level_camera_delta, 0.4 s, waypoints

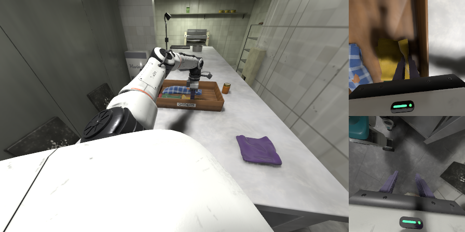R 323 314 -271, 0 100 0, 95 0 31, 61. L 118 422 682, -1 100 0, -12 0 -99, 12. Base. Head 72 38. Camera 443, 0 62 79, 100 0 0

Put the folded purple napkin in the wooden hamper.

R500500500500500500500 L499498493500500500517 B500500500
